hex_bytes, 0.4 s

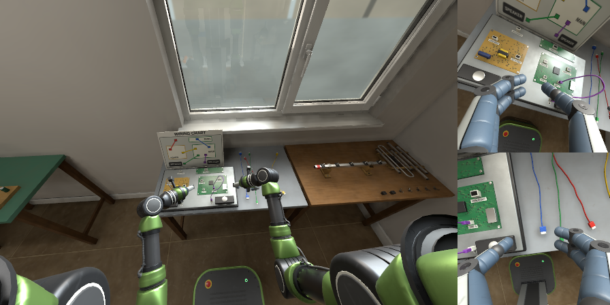R 94 774 432, -2 96 29, 100 2 0, 64, tips 0 -42 141, 12 40 142, -12 40 142. L -224 713 385, 0 79 62, 93 -23 29, 24, tips 0 21 145, 12 -20 147, -12 -20 147. Base. Camera 1668, 0 74 67, 100 0 0

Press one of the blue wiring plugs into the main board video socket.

77B88FAC37E857C7FCBA98008897B980077F7B880077F7B8800800800800800800CFC800800800800800800800800800800800800
